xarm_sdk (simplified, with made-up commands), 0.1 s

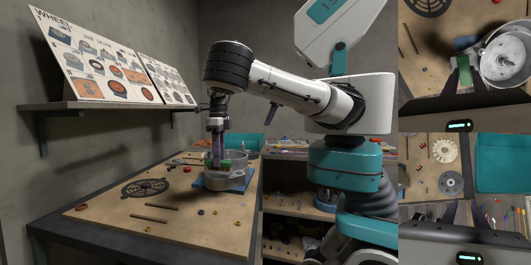R 428 -322 1065, 37 5 -93, 14 -99 1, 40. L 388 264 965, 0 0 -100, 28 -96 0, 35. Base. Camera 3 820 1153, 65 -75 -11, -76 -65 -3
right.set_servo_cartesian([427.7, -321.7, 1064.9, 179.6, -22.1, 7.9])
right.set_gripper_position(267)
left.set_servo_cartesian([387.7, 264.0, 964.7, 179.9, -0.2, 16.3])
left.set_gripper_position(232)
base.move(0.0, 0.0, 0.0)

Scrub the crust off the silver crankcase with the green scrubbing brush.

right.set_servo_cartesian([428.4, -321.2, 1064.8, 179.6, -22.1, 7.9])
left.set_servo_cartesian([405.4, 267.8, 959.7, 179.8, 0.0, 16.2])
left.set_gripper_position(2)
base.move(0.1, 0.0, 0.0)
